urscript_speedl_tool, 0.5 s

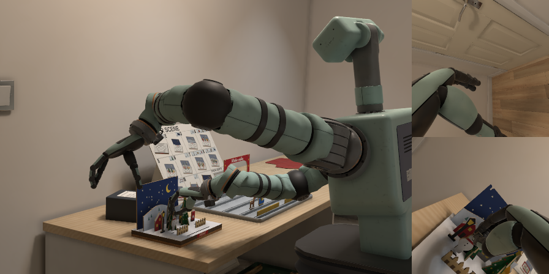R -62 434 1609, -35 91 24, -78 -42 46, 2, tips 16 45 99, 16 58 105, 3 61 105. L -186 276 1262, 4 93 -37, 98 3 19, 81, tips 13 10 103, 18 -89 104, 3 -90 105. Base. Camera 508, 0 13 99, 100 -4 0

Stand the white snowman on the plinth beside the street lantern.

speedl(in_tool([0.000, -0.004, 0.011, 0.00, 0.00, 0.00]), a=5) # right
rq_move(248) # right
set_thumb([0.000, 0.000, 0.000]) # right
set_index([0.000, 0.000, 0.000]) # right
set_middle([0.000, 0.000, 0.000]) # right
speedl(in_tool([0.000, 0.000, 0.000, 0.00, 0.00, 0.00]), a=5) # left
rq_move(0) # left
set_thumb([0.000, 0.000, 0.000]) # left
set_index([0.000, 0.000, 0.000]) # left
set_middle([0.000, 0.000, 0.000]) # left
set_base([0.000, 0.000, 0.000])
